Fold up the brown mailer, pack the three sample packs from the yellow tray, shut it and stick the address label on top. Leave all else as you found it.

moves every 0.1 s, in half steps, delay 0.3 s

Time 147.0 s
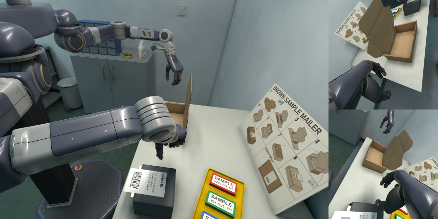C535 R508599337500600501543499590042t515518624i524575626m507575625r490540566l479539559e432551275 L518597465491599510437486576042t515482624i524425625m506425625r490460567l478461559e437543513

R497498503
hold
hold
hold
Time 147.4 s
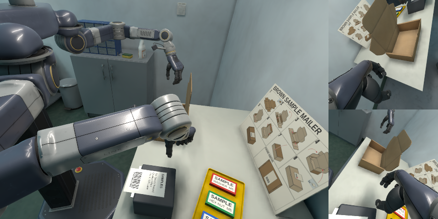C535 R512599339501600500541499591042t515518624i524575626m507575625r490540566l479539559e438550274 L518597467491599510434487574042t515482624i524425625m506425625r490460567l478461559e436543512

hold
hold
hold
R502500496
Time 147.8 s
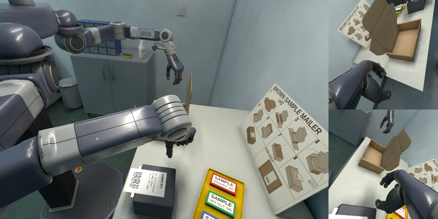C535 R513599339500600501541499591042t515518624i524575626m507575625r490540566l479539559e438551274 L519597466491599510435486574042t515482624i524425625m506425625r490460567l478461559e437543512

R526504472500492500500t500495500i500505500m500505500
R554506449500486500500
R565508440500486500500e550508518
R566510439498490501500t500499500e552502521
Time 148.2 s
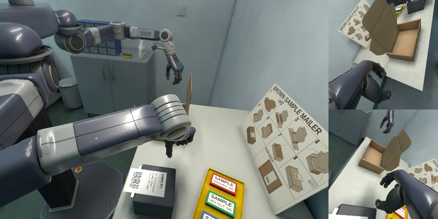C535 R513599338501600501541499591042t515518624i524575626m507575625r490540566l479539559e438551274 L518597467491599510435486574042t515482624i524425625m506425625r490460567l478461559e437543512

R567512440497498500500e555502524
R568512445499506498500e550504525
R571514448499514498500e550504528
R571518450499518498500e553504531
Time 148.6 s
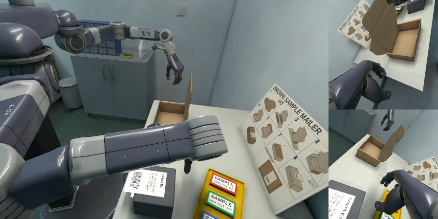C535 R526601326500600501532499595051t515514624i524580626m507580626r490540566l479539559e448553278 L519597466491599510435486574042t515482624i524425625m506425625r490460567l478461559e437543512

R562524458499518498500
R547534468499516498500
R526546481499510498500
R509554492
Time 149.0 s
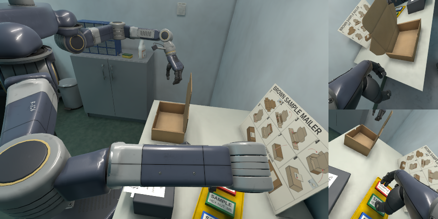C535 R542605314500600501540499592051t515514624i524580626m507580626r490540566l479539559e459554284 L518597466491599510435486574042t515482624i524425625m506425625r490460567l478461559e436543512

R500536500
hold
R497498500
hold
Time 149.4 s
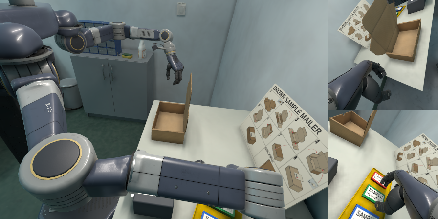C535 R549615310500600501547499588051t515514624i524580626m507580626r490540566l479539559e464559288 L518597466491599510435486574042t515482624i524425625m506425625r490460567l478461559e436543512

R497502500
R497522500
R497542500e508514509
R497544500
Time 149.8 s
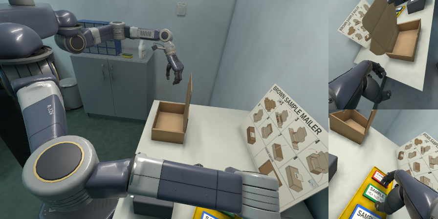C535 R549616310501600500547499588051t515514624i524580626m507580626r490540566l479539559e464560288 L518597466491599510435486574042t515482624i524425625m506425625r490460567l478461559e436543512

R497534500
R497518503
R497504503
hold
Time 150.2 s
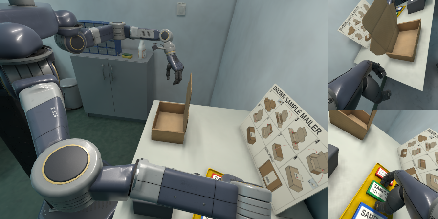C535 R549625309500600500547500588051t515514624i524580626m507580626r490540566l479539559e464563289 L519597466491599510435486574042t515482624i524425625m506425625r490460567l478461559e436543512

hold
Rt500505500i500495500m500495500
hold
Rt500505500i500494500m500495500
Rt500504500i500494500m500495500
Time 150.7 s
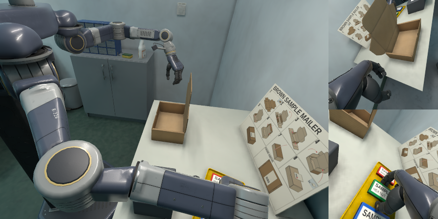C535 R549626309501600500547499588051t515514624i524580626m507580625r490540566l479539559e464564290 L518597466491599510435486574042t515482624i524425625m506425625r490460567l478461559e436543512

Rt500501500i500498500m500499500
Rt501507499i499496499m500497499r500500498l500500499
Rt501514498i499494499m500494498r500500497l500500497
Rt501518496i499491498m499492497r500500497
Rt501517497r500500497l501500497
Rt501518497i499490498m500491498r500500497
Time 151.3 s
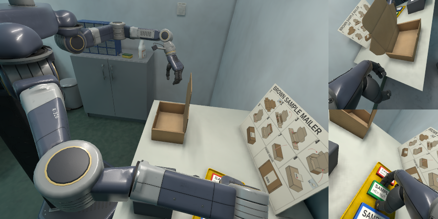C535 R549626310501600500547499588042t515518624i524574626m507575626r490540566l479539559e464564290 L518597466491599510435486574042t515482624i524425625m506425625r490460567l478461559e436543512

Rr500500497l501501498
Rm500491498r500500497l500500498
hold
R498482501r500501497l500500498
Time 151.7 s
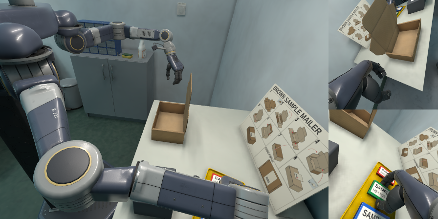C535 R549626309501600500547499588040t515519624i524574625m506574625r490540562l479539555e464564290 L518597466491599510435486574042t515482624i524425625m506425625r490460567l478461559e436543512

R498454501
R491434505500498500500
R479432512500496500500r499501499l500501499
R461438525500490500500e474468475
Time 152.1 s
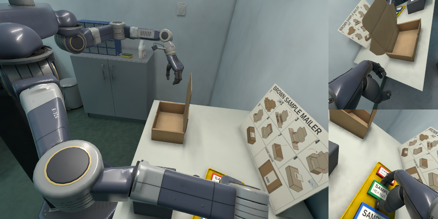C535 R549625309500600500547500588040t515519624i524574625m507574625r491540559l479539553e464564290 L519597466491599510435486574042t515482624i524425625m506425625r490460567l478461559e436543512

R441446539500484500500
R428454551501480502500r500501499l500501499
R422460556501480502500
R421468562500482500500e457490477
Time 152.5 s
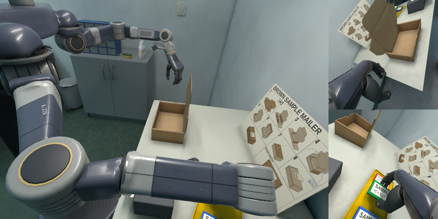C535 R545612312501600500543500590040t515519624i524574625m506574625r490541557l479541552e460557285 L518597466491599510435486574042t515482624i524425625m506425625r490460567l478461559e436543512

R421476567500484500500e463492481
R420486570501486502500e470496486
R423492573501490502500e471496488
R431498579501492502500e484498493
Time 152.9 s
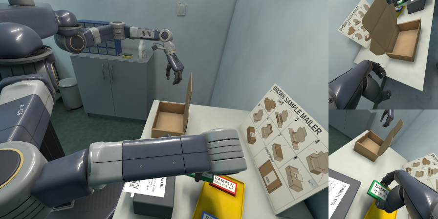C535 R529603324501600499530500596040t515519624i524574625m506574625r490542556l478542551e450554279 L518597466491599510435486574042t515482624i524425625m506425625r490460567l478461559e436543512

R444500582501494502500
R460500586503494500500e519498507
R475500592e541492518
R492500596500496500500e559494526
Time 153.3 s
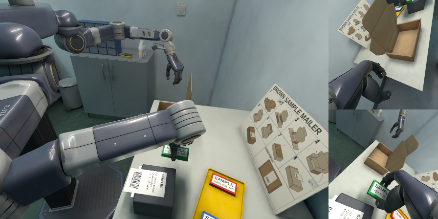C535 R513601340500600499521501598040t515519624i524574625m506574625r490542556l478542551e443553276 L518597466491599510435486574042t515482624i524425625m506425625r490460567l478461559e437543512

R506500600500496500500e574494537
R514502603e580494548
R519502602500498500500e581490555
R520502604e579490562
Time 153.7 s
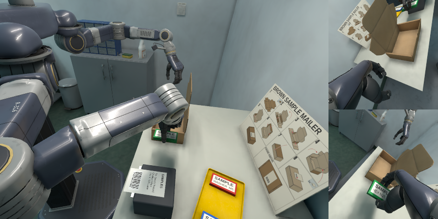C535 R507602360500600500518500598040t515519624i524574625m506574625r490542556l478542551e451552279 L518597466491599510435486574042t515482624i524425625m506425625r490460567l478461559e437543512

R520502604502498499500e574492569
R517508598
R514524585502498499500
R510542565
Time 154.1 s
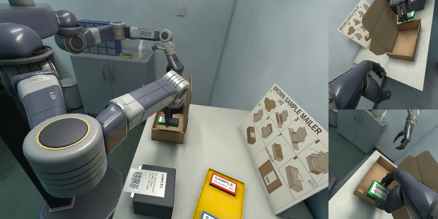C535 R511603383499600500516501599040t515519624i524574625m506574625r490542556l478542551e469549291 L518597466491599510435486574042t515482624i524425625m506425625r490460567l478461559e437543512

R505558537e522528539
R501566517
R498568504
R497560500
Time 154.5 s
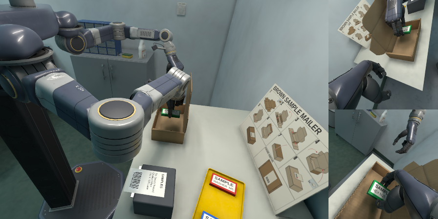C535 R515608402499600500515500599040t515519624i524574625m506574625r490542556l478542551e480552306 L518597467491599510435486574042t515482624i524425625m506425625r490460567l478461559e436543512

R499546498
R499528498e501514507
hold
hold
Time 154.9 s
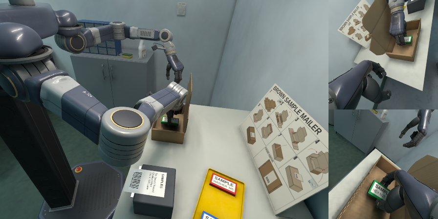C535 R515623404500600500515500599040t515519624i524574625m506574625r490542556l478542551e481559309 L518597467491599510435487574042t515482624i524425625m506425625r490460567l478461559e436543512

hold
hold
hold
hold
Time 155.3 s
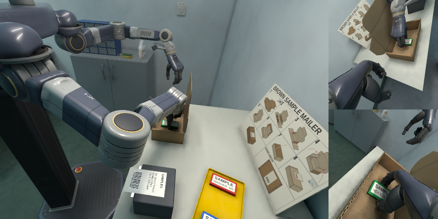C535 R515627404500600500515500599040t515519624i524574625m506574625r490542556l478542551e481561309 L518597467491599510435487574042t515482624i524425625m506425625r490460567l478461559e436543512

hold
R499498498
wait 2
Rt501514498i500493499m500493499r500501500
Rt500505500i500498500m500498500
Rt500499500i500501500m500501500r500499500
Rt500498500i500502500m500502500r500499500
Rt500497500i500503500m500503500
Rt500496500i500504500m500504500
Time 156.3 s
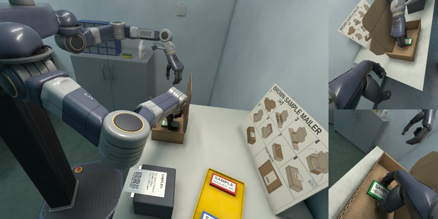C535 R515626404500600500515500599042t515518625i524574626m507575626r490543556l478542551e481561309 L518597467491599510435487574042t515482624i524425625m506425625r490460567l478461559e436543512

Rr500500503l501498502
Rt500499500r500499504l500498505
Rr500499507l500499504
Rl500499503
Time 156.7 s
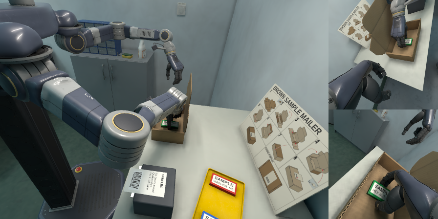C535 R515626404500600501515499599049t514514625i524578626m507579626r490542556l478541551e481561309 L518597467491599510435487574042t515482624i524425625m506425625r490460567l478461559e436543512

R499496498r500499504l500501503
R499494498r500500502l500500503
R497484500r500500502
R496456495
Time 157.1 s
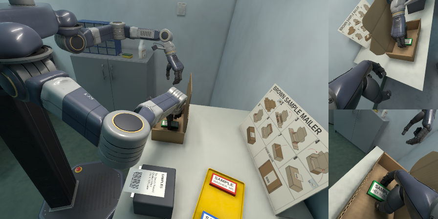C535 R515626404500600500515500599051t514514625i524579626m507580626r490541563l478539556e481561309 L518597467491599510435487574042t515482624i524425625m506425625r490460567l478461559e436543512

R494430487l501500501e498462486
R492418472e491452474
R488420458
R483442433l500500501
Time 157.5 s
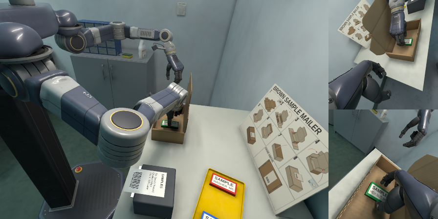C535 R515620403500600501515499599051t514514625i524579626m507580626r490540566l478539558e481559308 L519597467491599510435487574042t515482624i524425625m506425625r490460567l478461559e436543512

R480468412500502500500
R479484397e436500434
R478490393498502501500e429498435
R478492393498502501500e424506441
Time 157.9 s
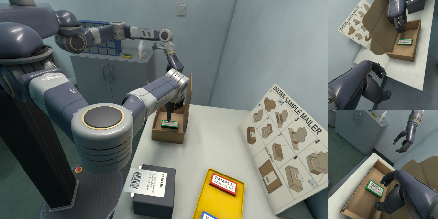C535 R513605392501600500515499599051t514514625i524579626m507580626r490540566l479539559e476551299 L518597467491599510435487574042t515482624i524425625m506425625r490460567l478461559e436543512

R479492395500502500500e419508448
R486490397500504500500e425506458
R494494400e437508469
R514494405498504501500e459506482
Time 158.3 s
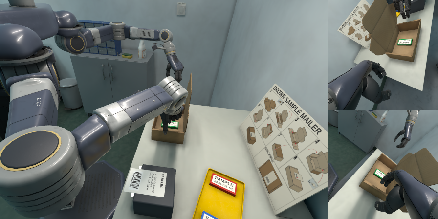C535 R508603368501600500517499599051t514514625i524579626m507580626r490540566l479539560e459551284 L518597466491599510435487574042t515482624i524425625m506425625r490460567l478461559e436543512

R530494409498506501500e477502491
R545498414498506501500e496500498
R559500418498508501500e516504507
R566500420500508500500e527500511
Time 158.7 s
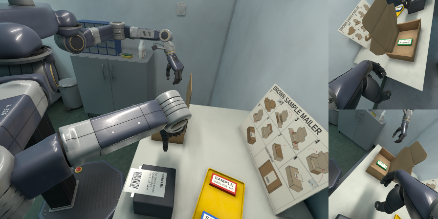C535 R509602346501600501520499598051t514514625i524579626m507580626r490540566l479539560e445553276 L518597466491599510435487574042t515482624i524425625m506425625r490460567l478461559e437543512

R566502420500510500500
R562506416497514500500
R556508411497516500500e530502514
R549512406499518498500e526500512
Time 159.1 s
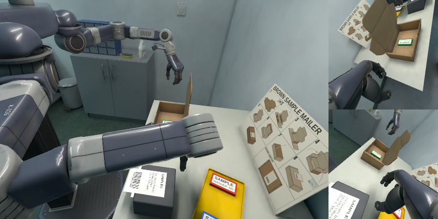C535 R523602328500600501526499597051t514514625i524579626m507580626r490540566l479539560e446553277 L519597466491599510435486574042t515482624i524425625m506425625r490460567l478461559e437543512

R543514406499520498500e523498512
R538520412499518498500
R533528425499516498500
R518548453499510498500
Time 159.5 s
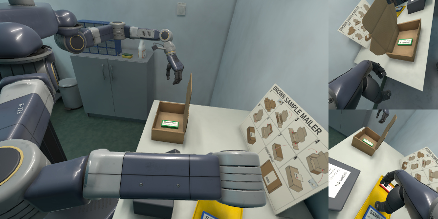C535 R535604308500600501538500593051t514514625i524579626m507580626r490540566l479539560e451554279 L518597466491599510435486574042t515482624i524425625m506425625r490460567l478461559e436543512

R506560479497506500500
R500540494
R498512501499500498500
hold
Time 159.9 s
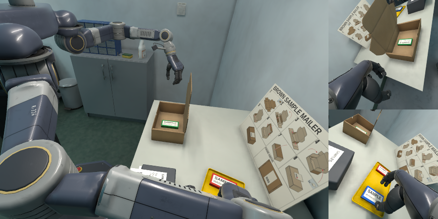C535 R541613295500600501547499588051t514514625i524579626m507580626r490540566l479539560e457557283 L519597466491599510435486574042t515482624i524425625m506425625r490460567l478461559e436543512

hold
hold
hold
hold
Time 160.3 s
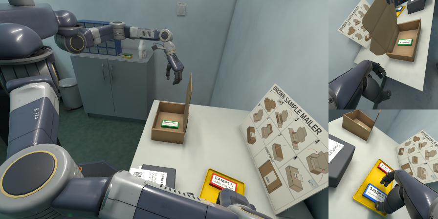C535 R541616294500600500547500588051t514514625i524579626m507580626r490540566l479539560e457560284 L518597466491599510435486574042t515482624i524425625m506425625r490460567l478461559e436543512

R497496503
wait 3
R497524503e510506505
R497546503
R497546503
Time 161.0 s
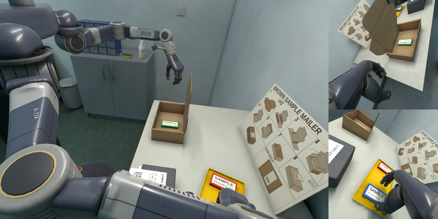C535 R541616294500600500547500588051t514514625i524579626m507580626r490540566l479539560e457560283 L518597466491599510435486574042t515482624i524425625m506425625r490460567l478461559e436543512

R497534500
R497518500
hold
Rt501498500
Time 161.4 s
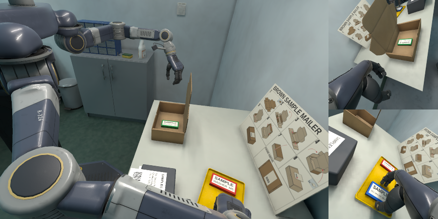C535 R541624294500600500547500588051t514514625i524579626m507580626r490540566l479539560e457563285 L519597466491599510435486574042t515482624i524425625m506425625r490460567l478461559e436543512

hold
Rt501504500i500495500m500495500
Rt500505500
Ri500494500m500494500
R498498501t500501500i500499500m500494500
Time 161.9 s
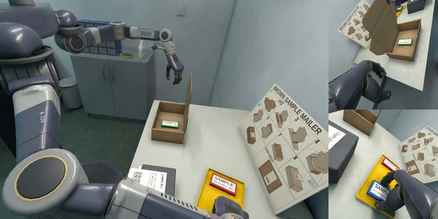C535 R541626294501600500547500588049t515515625i524579626m507580626r490540566l479539560e458564285 L518597466491599510435486574042t515482624i524425625m506425625r490460567l478461559e436543512

Rt500504499i499497499m500497499
Rt501511498i499494499m499495498r500500498l500500498
Rt501518496i499492498m499493497r500500497
Rt501519496i499492499l501500497
Ri499491498m500492498r500500497
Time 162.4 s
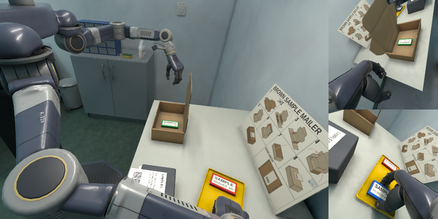C535 R541626294500600500547500588042t515518625i524575625m507575626r490540566l479539560e458564285 L518597466491599510435486574042t515482624i524425625m506425625r490460567l478461559e436543512

Rr500500497l501501498
Rr500500497l500500498
Rr500500497l500500498
hold
R497492503r500501497l500501498
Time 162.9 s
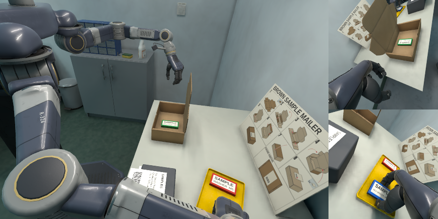C535 R541626294500600500547500588040t515519624i524574625m506575625r490540562l479540556e458564285 L519597466491599510435486574042t515482624i524425625m506425625r490460567l478461559e436543512

R497468503
R497440503500498500500
R492432515500496500500r499501499l500501498e495466488
R485438531500494500500e488470486
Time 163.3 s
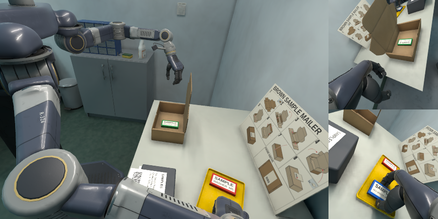C535 R541626294500600500547500588040t515519624i524574625m506575625r491540559l479540554e458564285 L519597466491599510435486574042t515482624i524425625m506425625r490460567l478461559e436543512

R473446555500490500500e481480484
R464454575500484500500r500501499e480484486
R459462587500482500500e481482487
R454466591501482502500e481488490
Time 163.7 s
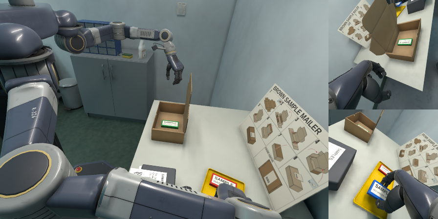C535 R540613298500600500545500589040t515519624i524574625m506575625r490542557l478542551e455558282 L518597466491599510435486574042t515482624i524425625m506425625r490460567l478461559e436543512

R450472590501484502500e482492491
R443478585503486500500e482496491
R436484583503488500500e478494490
R430488581500490500500
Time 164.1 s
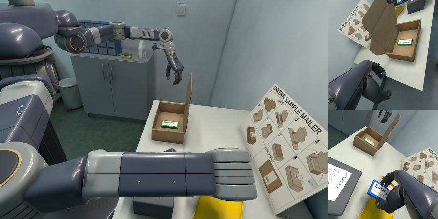C535 R531605316500600499533500594040t515519624i524574625m506575625r490542556l478542551e450554279 L518597466491599510435486574042t515482624i524425625m506425625r490460567l478461559e436543512

R431494579500490500500
R438496581501492502500e492500496
R452500585501494502500e511494504
R469500590500494500500e530494511
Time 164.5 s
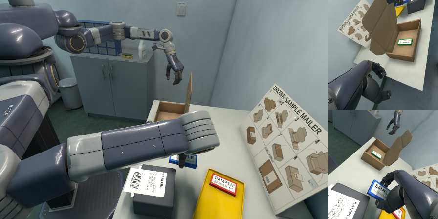C535 R518602334500600500524500597040t515519624i524574625m506575625r490542556l478542551e445553276 L518597466491599510435486574042t515482624i524425625m506425625r490460567l478461559e437543512

R485500594e549496521
R499500598502496499500e568490534
R510502602e577492545
R517502604500498500500e582494554
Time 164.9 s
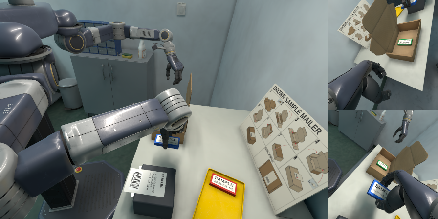C535 R508602352500600500519500598040t515519624i524574625m506575625r490542556l478542551e447552277 L518597466491599510435486574042t515482624i524425625m506425625r490460567l478461559e437543512

R518502605500498500500e584490562
R520504604502498499500e577494569
R520504601502498499500e571500574
R516512594502498499500e561498572
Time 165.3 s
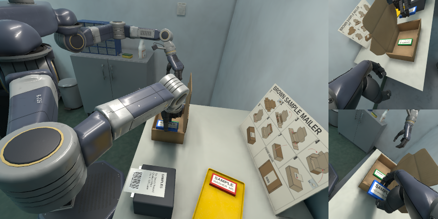C535 R510602375500600500517500599040t515519624i524574625m506575625r490542556l478542551e463550286 L519597466491599510434486574042t515482624i524425625m506425625r490460567l478461559e437542512

R510536573
R509552550
R504566526
R499566508e503536513
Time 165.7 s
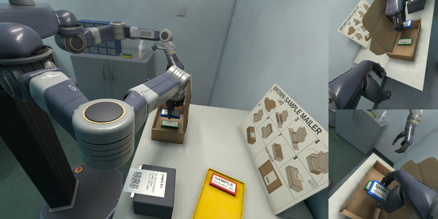C535 R514604397500600500515500599040t515519624i524574625m506575625r490542556l478542551e478549302 L518597467491599510435486574042t515482624i524425625m506425625r490460567l478461559e436543512

R497554500
R496538498
R499518498
R499504498
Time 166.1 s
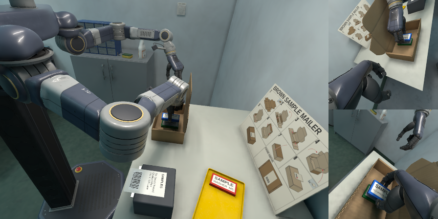C535 R515618404500600500515500599040t515519624i524574625m506575625r490542556l478542551e482556308 L518597467491599510435486574042t515482624i524425625m506425625r490460567l478461559e436543512

hold
hold
hold
hold
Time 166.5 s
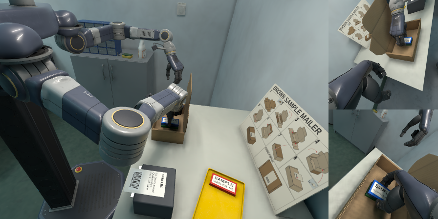C535 R515623404500600500515500599040t515519624i524574625m506575625r490542556l478542551e481559309 L518597467491599510435487574042t515482624i524425625m506425625r490460567l478461559e436543512

R499498498
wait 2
Rt500509499i500495500m500496499
R499498498t501500500i500499500m500499500
Rt500499500i500501500m500501500
Rt500498500i500503500m500503500
Rt500497500i500504500m500504500
hold
